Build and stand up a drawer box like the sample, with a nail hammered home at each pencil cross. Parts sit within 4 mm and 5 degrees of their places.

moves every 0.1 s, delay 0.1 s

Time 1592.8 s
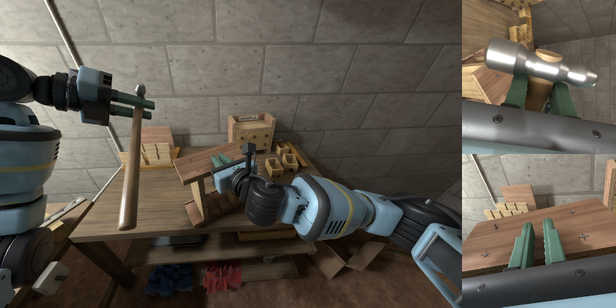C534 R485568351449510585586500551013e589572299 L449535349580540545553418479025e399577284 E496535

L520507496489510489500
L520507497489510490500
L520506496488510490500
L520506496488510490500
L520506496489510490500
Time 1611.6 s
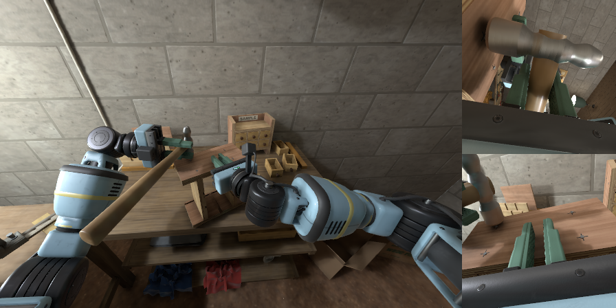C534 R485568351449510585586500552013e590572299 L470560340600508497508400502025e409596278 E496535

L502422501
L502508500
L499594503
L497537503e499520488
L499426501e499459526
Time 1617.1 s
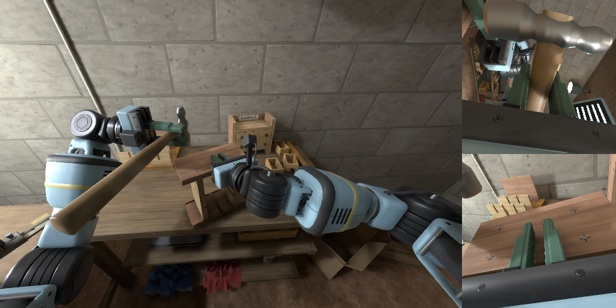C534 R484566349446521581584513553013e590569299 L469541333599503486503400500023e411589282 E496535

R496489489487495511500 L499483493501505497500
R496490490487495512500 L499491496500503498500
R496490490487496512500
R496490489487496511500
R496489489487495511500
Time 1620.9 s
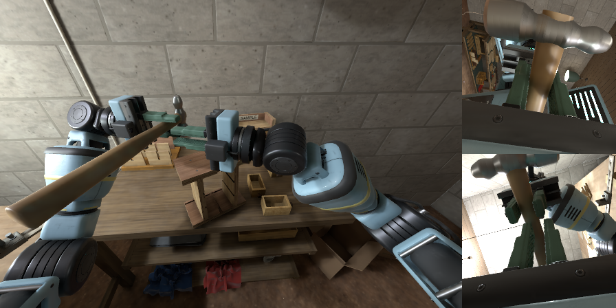C534 R467537325404502527502600496028e584577299 L469536331598500481500400500023e412587284 E496535

hold
hold
hold
R492496500501500502500
R482493500503500504500
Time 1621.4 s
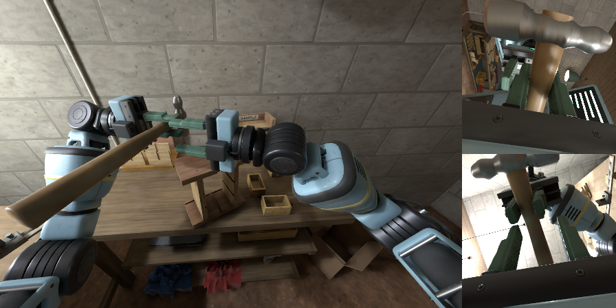C534 R466536325404501527500600497046e582577299 L469536331598500481500400500023e412587284 E496535

R476494502503500503500
R476496504503500502500
R481497504
R487499503
R493500502
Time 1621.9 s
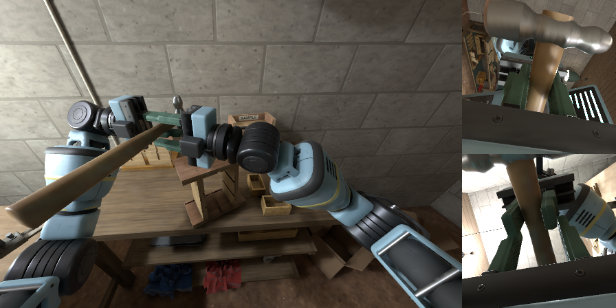C534 R455534327404497527497600501046e572577301 L469536331598500481500400500023e412587284 E496535

hold
hold
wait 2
R500500499500500500460
R500500499500500500460
R500500500500500500462
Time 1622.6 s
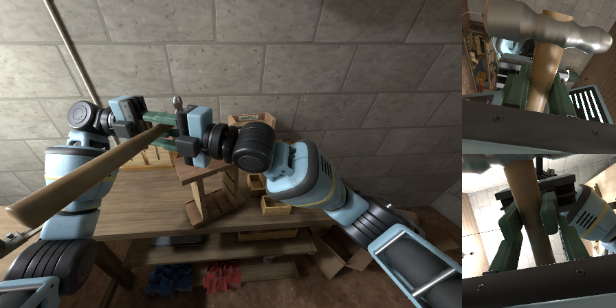C534 R454534327404497527497600501031e571578301 L469536331598500481500400500023e412587284 E496535

R500500500
hold
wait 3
L500498500500500500510
hold
hold
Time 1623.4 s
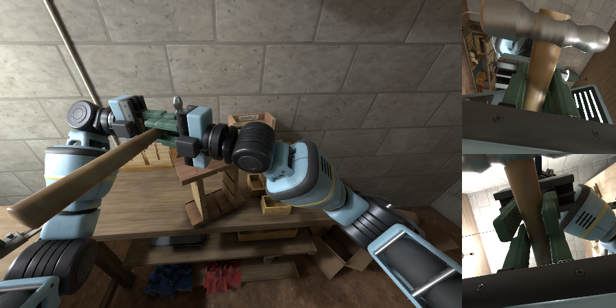C534 R454534327404497527497600500023e571578301 L468536331598499481499400500033e412587284 E496535

hold
L501501502
L501501507
L500500511
L500500512
L500500512
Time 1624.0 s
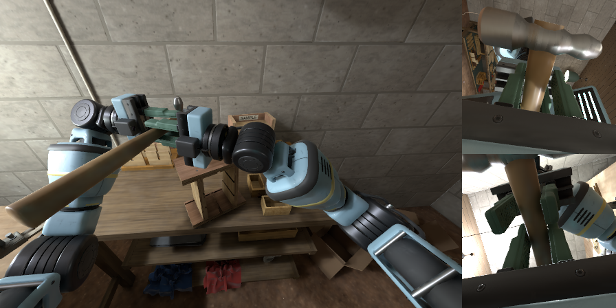C534 R454534327404497527497600500023e571578301 L469536334598499481499400500033e413584286 E496535

L500500512
L500500509
L500500504
hold
hold
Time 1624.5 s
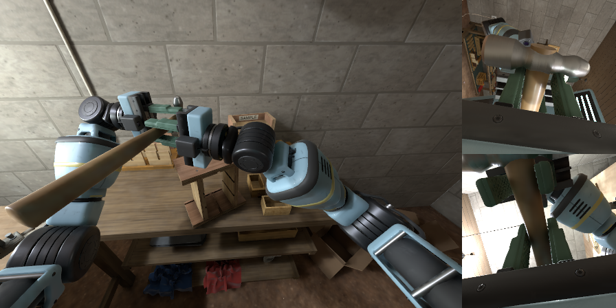C534 R454534327404497527497600500023e571578301 L468536339598500481500400500033e414582287 E496535

L500500500500500500467
hold
hold
hold
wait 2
R500501500499500500510
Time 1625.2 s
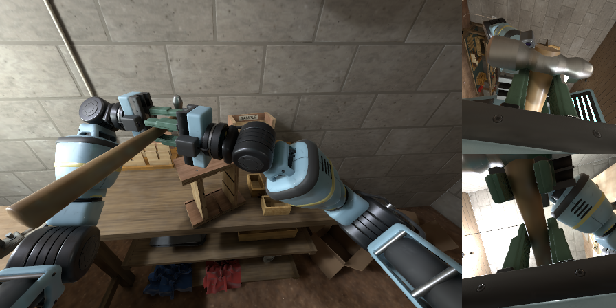C534 R454534327404496527497600501023e571577301 L468536339598500481500400500025e414582287 E496535

hold
hold
hold
R501499502
R502499507
R504500511
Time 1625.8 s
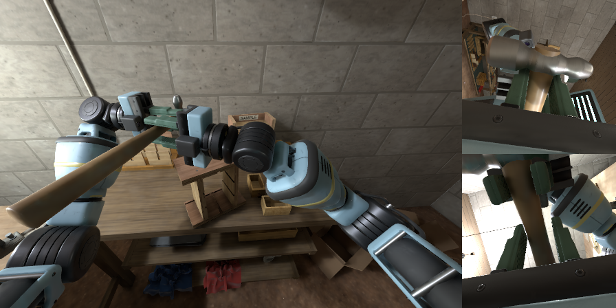C534 R454534328404497527497600500033e572577302 L468536339598500481500400500025e414582287 E496535

R504500512
R504500512
R504500512
R503500509
hold
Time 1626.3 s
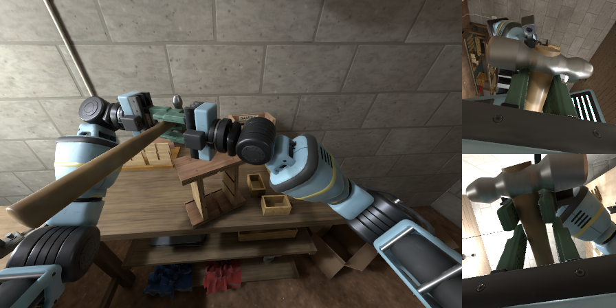C534 R456534334404497527497600500033e575573302 L468536339598500481500400500025e414582287 E496535

R500500501
hold
hold
R500499499500500500467
hold
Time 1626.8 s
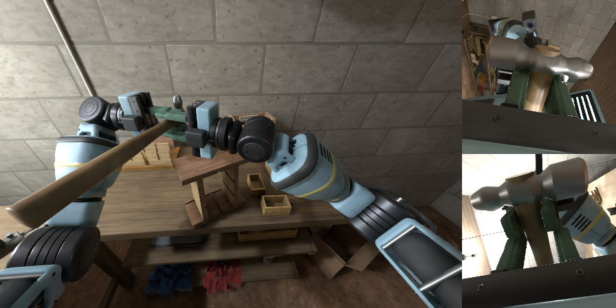C534 R456534335404497527497600500031e575573302 L468536339598500481500400500025e414582287 E496535

hold
R500501500
hold
hold
L501498500500500500519
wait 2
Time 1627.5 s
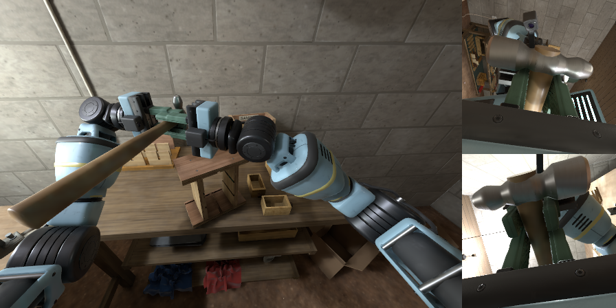C534 R456534335404497527497600500023e575573302 L469536339598500481500400499039e414581287 E496535

hold
hold
L500501499
hold
hold
